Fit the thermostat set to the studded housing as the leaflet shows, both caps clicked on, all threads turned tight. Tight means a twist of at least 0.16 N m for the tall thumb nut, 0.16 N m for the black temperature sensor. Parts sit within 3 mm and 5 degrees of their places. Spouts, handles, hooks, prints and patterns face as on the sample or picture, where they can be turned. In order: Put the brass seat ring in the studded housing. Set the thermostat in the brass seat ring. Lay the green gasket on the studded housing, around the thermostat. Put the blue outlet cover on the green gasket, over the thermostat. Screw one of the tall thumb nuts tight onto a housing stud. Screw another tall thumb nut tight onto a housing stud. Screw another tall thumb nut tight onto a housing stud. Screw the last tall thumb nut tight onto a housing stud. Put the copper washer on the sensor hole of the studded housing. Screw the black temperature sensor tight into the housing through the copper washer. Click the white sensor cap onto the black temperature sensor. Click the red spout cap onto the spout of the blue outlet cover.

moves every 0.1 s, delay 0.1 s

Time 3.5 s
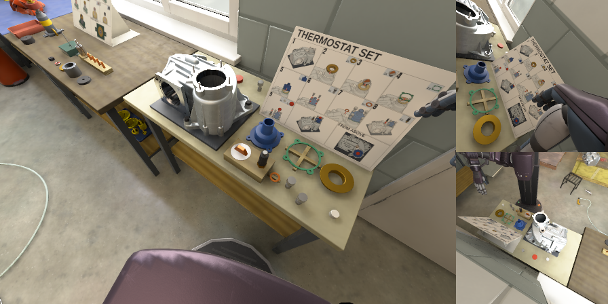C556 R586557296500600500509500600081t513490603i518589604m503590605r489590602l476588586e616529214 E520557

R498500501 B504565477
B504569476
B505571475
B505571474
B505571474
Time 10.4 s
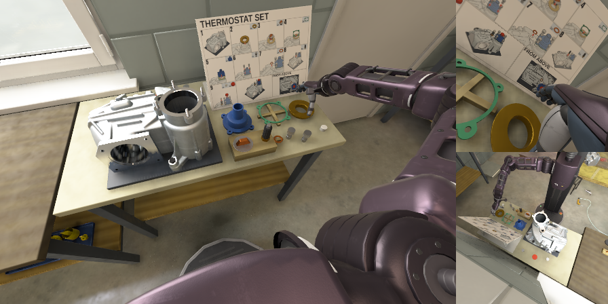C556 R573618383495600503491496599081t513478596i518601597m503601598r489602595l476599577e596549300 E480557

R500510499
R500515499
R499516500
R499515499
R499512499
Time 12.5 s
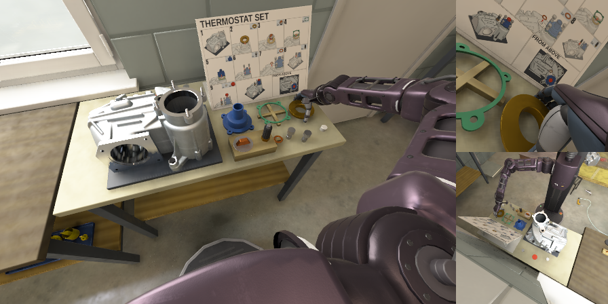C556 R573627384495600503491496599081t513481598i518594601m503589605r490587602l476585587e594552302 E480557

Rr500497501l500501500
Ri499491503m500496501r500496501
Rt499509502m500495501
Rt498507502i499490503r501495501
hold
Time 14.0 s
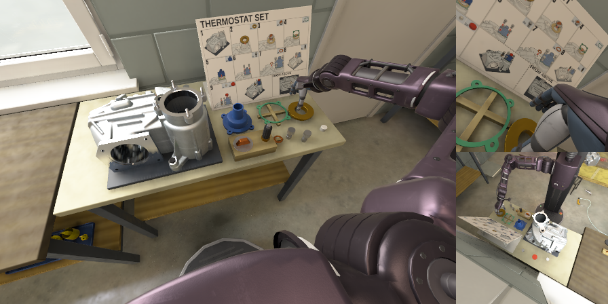C556 R561608379495600504494496600064t512502605i517578607m503580605r489584603l477581589e598548298 E480557

Rt500499499i500503498l500496502
Rt500501499i500499499r500496500l500496502
Rt500501499i500497500m500495500r500495500l500496501
R499499499t500503500i500495500m500495500r500495500l500495501
Rt500504500i500495500m500495500r500495500l500496500
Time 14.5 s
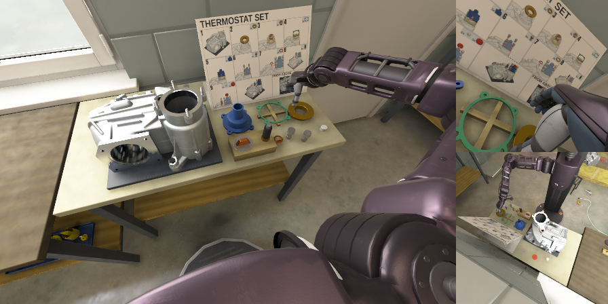C556 R556604377495600504495496600062t513501605i517578605m503574605r490578602l477574592e598546298 E480557

Rt500505500i500496500m500495500r500495500l499499499
Ri500495500m500495500r500495500l499501499
Rt500504500i500495500m500495500r500495500l499502498
Rt500504500m500495500r500495500
Rt500504500i500495500m500495500r500495500
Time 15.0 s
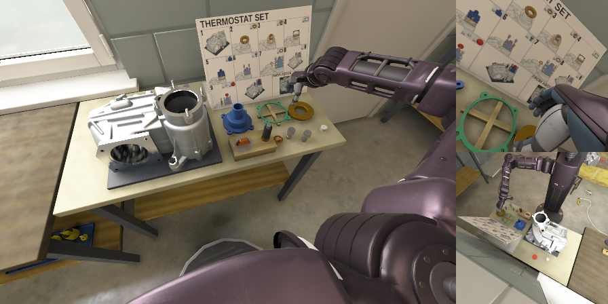C556 R556604377495600504495496600049t513507605i517571605m503566605r490571602l477569593e598546298 E480557

Rt500504500i500495500m500495500r500495500l500498499
Rt500504500i500495500m500495500r500495500l500495500
Rt500505500i500495500m500495500r500495500l500494500
Rt500504500i500495500m500495500r500495500l500494500
Rt500504500i500495500m500495500r500495500l500494500
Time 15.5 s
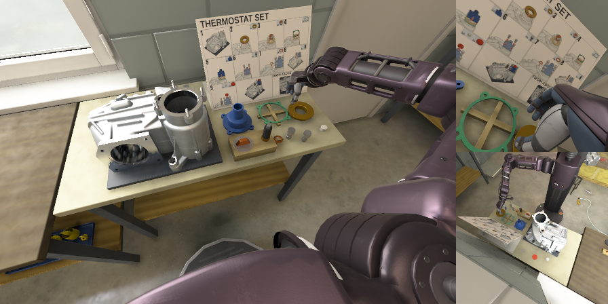C556 R556604377495600504495496600035t513513605i517563605m503558605r490563602l477565591e598546298 E480557

Rt500505500i500495500m500494500r500495500l500494500
Rt500505500i500495500m500494500r500495500l500495500
Rt500505500i500495500m500494500r500495500l500495500
Rt500505500i500494500m500494500r500495500l500495500
Rt500505500i500494500m500494500r500495500l500495500
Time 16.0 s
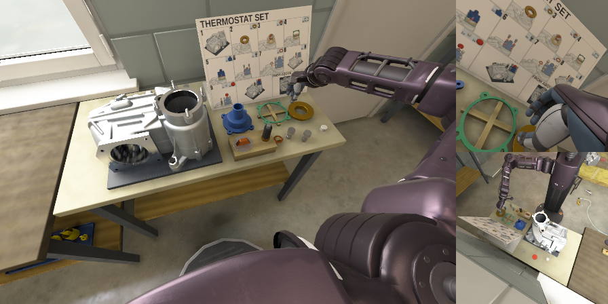C556 R556604377495600504495496600020t513520605i517556605m503550606r490555602l477556592e598546298 E480557

Rt500505500i500494500m500494500r500495500l500495500
Rt500505500i500494500m500495500r500495500l500495500
Rt500506500i500494500r500495500l500495500
Rt500506500i500494500r500495500l500495500
Rt500506500i500494500r500495500l501495500
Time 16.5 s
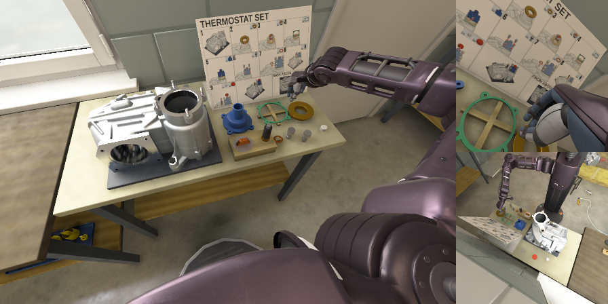C556 R556604377495600504495496600004t513528605i517547606m503542606r490548602l476548592e598546298 E480557

Rt500491500i500510500m500519501r500512500l500512500
Rt500482500i500524500m500529501r500524500l500522501
Rt500470500i500537499m500536499r500532500l499532498
Rt500465497i500539496m500537496r500537497l500532492
Rt500464492i500540486m500537488r500535491l498532483
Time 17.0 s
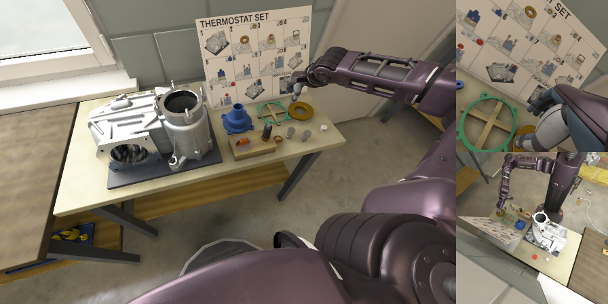C556 R556604377495600504495496600053t513508606i517573607m503574607r489573603l475573592e598546298 E480557

Rt499469487i500531484m500530486r500529487l499525482
Rt499479486m500518488
Rt499488490l500507493
Rt500495495i500502498r500506496l500504495
Rt501498498
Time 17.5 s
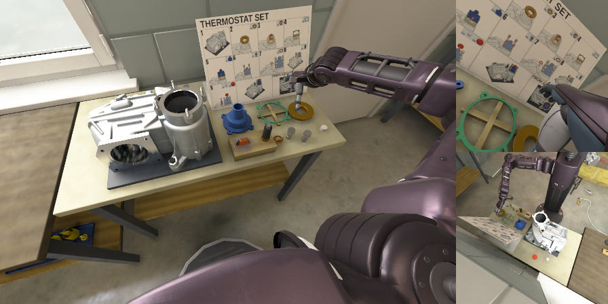C556 R556604377495600504495496600081t512470590i517610590m503610591r489608590l474603572e598546298 E480557

R501501500500501500500t501504504i500493505m500495504r500496504l502496505
R505505501i500494505r500495504l501496505
R513512503500503500500i500494504m500495504r500494504l501496505
R521520506500505500500t500503502i500495504m500495504r500495503l501497503
R526526508500507500500i500497502
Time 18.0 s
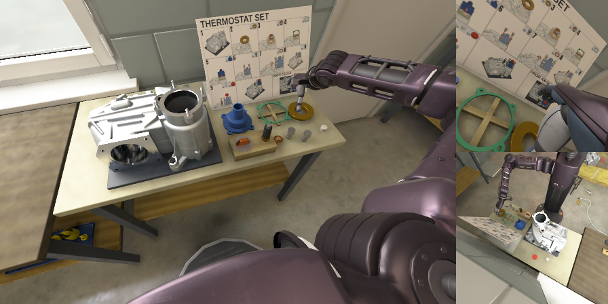C556 R560608378495600504498496600081t513473594i517604595m503605595r489605593l475601575e598547298 E480557

R528528508500507500500t500502501
R524523507501506500500t500503502
R517515504501504500500t500501500i500498501m500499500
R509508502500502499500t500501500i501500500
R504503500500501499500t500502501i500499500
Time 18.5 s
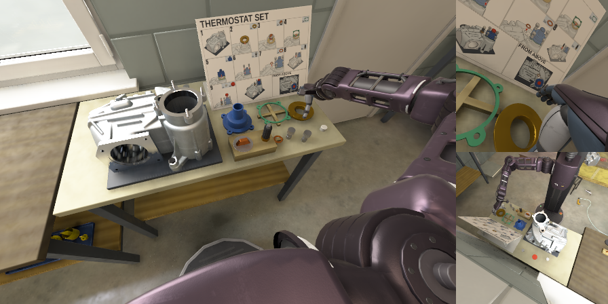C556 R571619381495600505508496600081t513476595i517600597m503601598r489602595l476599577e597550299 E480557

Rt500507504i500497502m500498501
Rt500512506i500494503m500496502
Rt500511505i500494503
Rt500493496i500504498m500502499
Rt500490496i500504499m500503499r500499501
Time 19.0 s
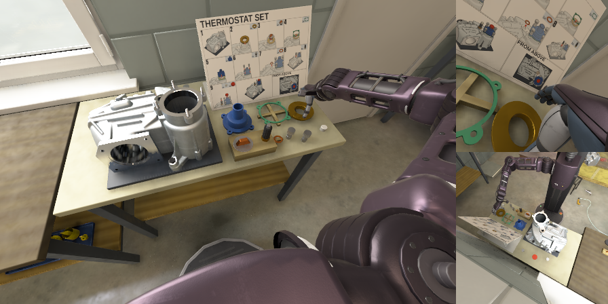C556 R572620381495600505508496600081t513487601i518595600m503598600r489602595l476599577e597551299 E480557

Rt500495499i501499502m501500501r500480505l500493505
Rt501505504i502497504m502494505r500447495l502466512
Rt500510506i502492505m502491506r502437472l505441497
Rt500509504i501492504m501491505r502455458l506444470
Rr502483466l504469464
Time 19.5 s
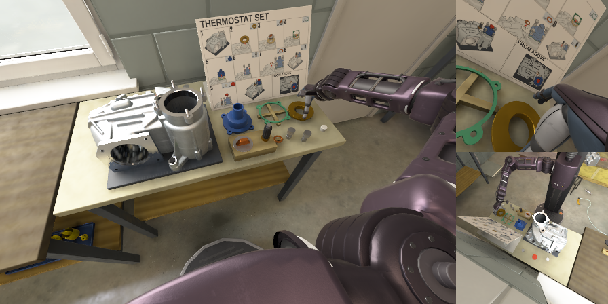C556 R572620381495600505508496600081t513486602i520594602m505594604r490541581l479551584e597550299 E480557

Rl502492477
hold
R499499500t500510501i500495501m500494500r500500498l500500496
R499499502498500500500t499517501i500488501m500488500
R500499504496500500500i500487501m500489500
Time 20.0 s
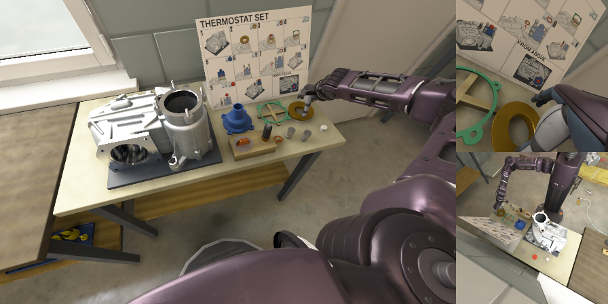C556 R572619382495600504508496600079t513495604i519586605m505586605r491534556l482533552e597550299 E480557

R500500505495500500500t500513500i500489500m500489500
R500499505495501499500t500513500i500489500m500488500
R500499505495501499500t500506500i500489500m500488500
R500499505495500499500t500506500i500490500m500489500
R500499505495500500500t500503500i500495500m500495500
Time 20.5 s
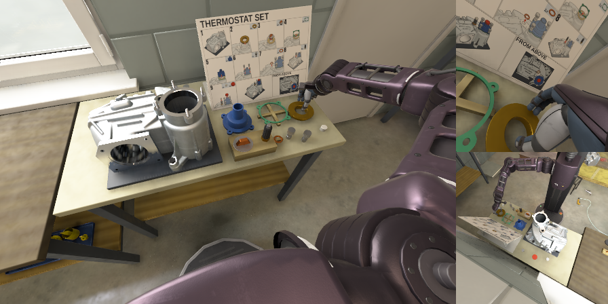C556 R573619384496600495509505599041t513513604i519567606m505567606r491534555l482533550e594550303 E480557

R500499506495500500500t500504499m500498499
R500499506495501499500t501517497i500492499m500493498r500500498l501500498
R500499506495501499500t500504499i500496499m500497499r501500500l501500499
R500498505495500499500t501512497i500492498m500492498r500500498l501500498
R501498505495500499500t500492501i500504500m500503501r500500501l500500501
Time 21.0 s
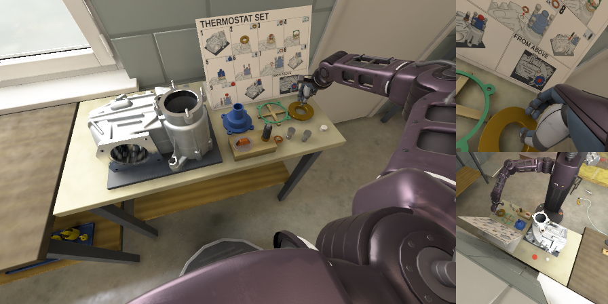C556 R573619387496599486510514598022t513524603i519558605m505559604r492534555l482533549e589550308 E480557

R501499505495501499500t500492502
R500499505495501500500
R500499505496500500500
R500499504496500499500
hold
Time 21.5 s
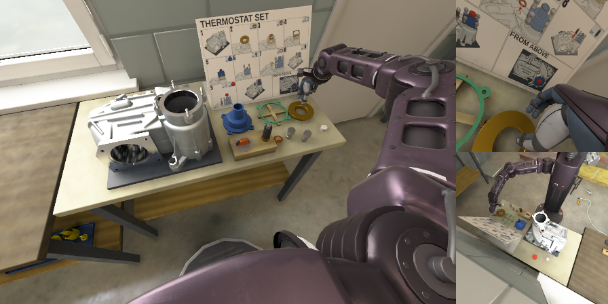C556 R574619390497597478510523597033t513517605i520562605m505562605r492534555l482533550e583551313 E480557

hold
hold
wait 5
R499502499
R499506500e496501503
R499510500
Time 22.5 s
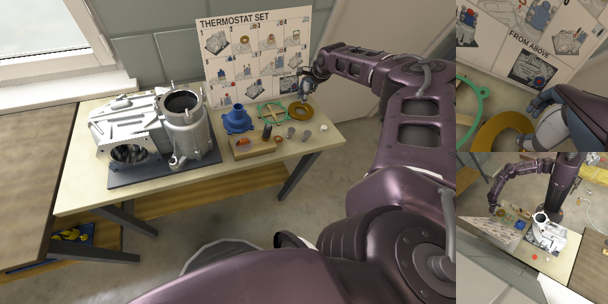C556 R574619390497597476511524596033t513516605i520562605m505562605r492534555l482533550e581551314 E480557

R500511500
R500511500
R500509499t500506500i500496500m500495500
R499505498
Rt500506500
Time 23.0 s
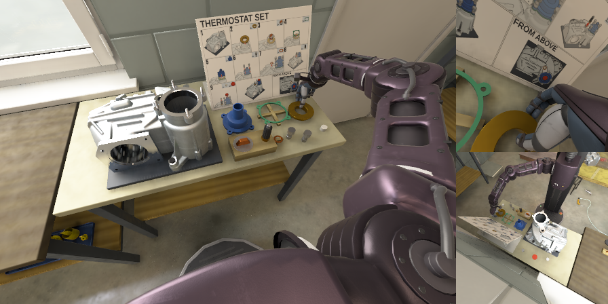C556 R574625391497597476511524596031t513517605i520562605m505561605r492534555l482533550e579553315 E480557

R499500498t500505500i500497500m500495500
Rt500504500i500497500m500495500
R499500498t500499499i500497500
R499500498i500497500m500495500
Ri500497500m500495500
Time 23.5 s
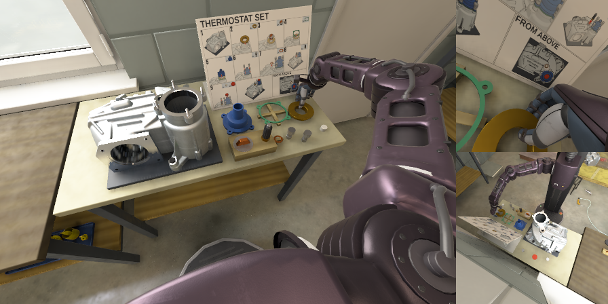C556 R574626390498597476511524596019t513523605i519556605m505553605r492534555l482533550e579554315 E480557

Rt500499500i500497500m500495500
Rt500499501i500497501m500501500
Ri500497500
Ri500496500
R500500498t501511497i500496498m500493497
Rt503527490i498488495m500485493r500500498l500500498
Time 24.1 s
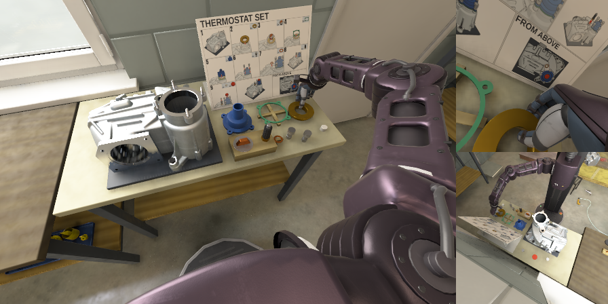C556 R574626390498597476511524597019t513521605i520552606m505552606r492534555l482533550e579553315 E480557

Rt505538480i497482491m499480489l501500498
R499497499t505538479i497481491m498480489r500500497
R499493499l501500498
R499488499r500500498
R499485499m498479488r500500498l500500498
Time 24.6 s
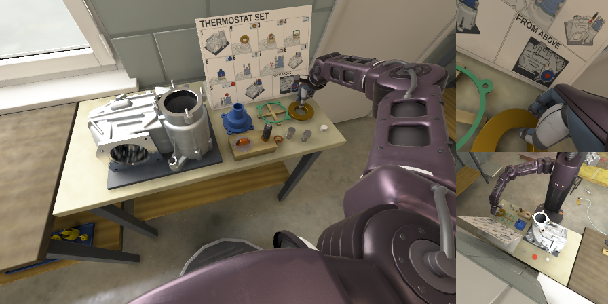C556 R574626390498597476511524596012t513525604i518550604m506550605r492534553l483533548e580553315 E480557

R499484498r500500498l500500498
R499485498
R499486499t504538478r500500498l500500498
R499490499
hold
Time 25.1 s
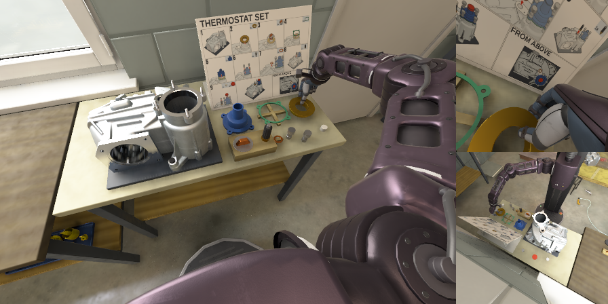C556 R574620390498597477511523597012t514525604i517549604m505549605r492533550l482533545e581550314 E480557

Rt503538479r500501499l500501499
R499497498499500501500
hold
hold
R499496499499500500500t502538478r499501499l500501499
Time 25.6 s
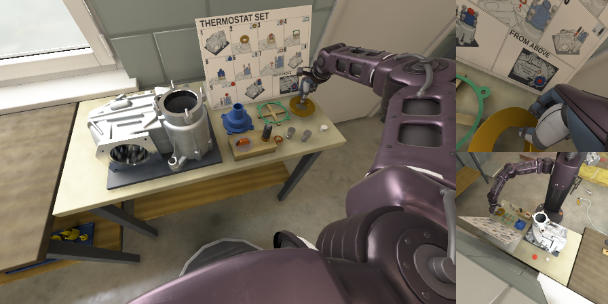C556 R574619390497597476511524597012t514525604i517549604m505550605r492534548l482534544e581550314 E480557

hold
R497494497
R492491495
R484485492m499479487r500501499
R474477489499501499500
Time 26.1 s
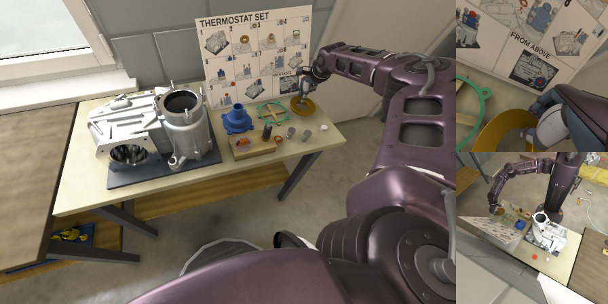C556 R572618389497597476511524596012t512525604i517549604m505550605r491535547l482535543e582550313 E480557

R467471485e503480497
R462468483e502480497
R460467483e500482498
R461467483499501500500e497483500
R460467483499501499500
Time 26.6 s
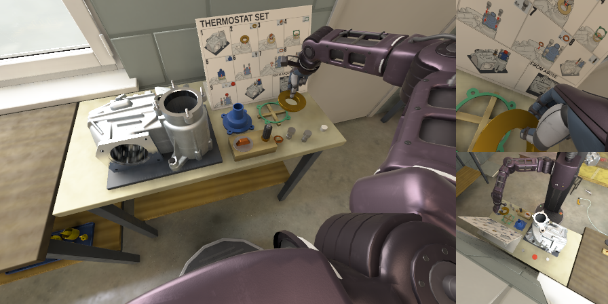C556 R556606383498597476512524596012t511525604i517549604m504550605r491536547l482535543e584541311 E480557

R460467483
R460467484
R461467484499501500500i500483493
R460467483e485482505
R460468483e482479505
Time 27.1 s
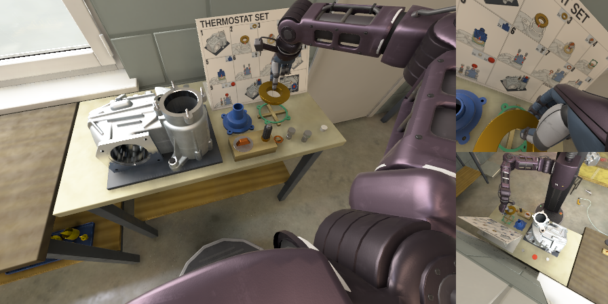C556 R536591375498597476513524596012t511525604i518549604m504550605r491536547l482535543e580533313 E480557

R460467483499500499500i496487495m500478487e478475505
R461467483499501499500t508538478i496490495m499478486e475471503
R461468483e473469501
R461468483t509537479i497487494e470469499
R461467484499501499500e467467496
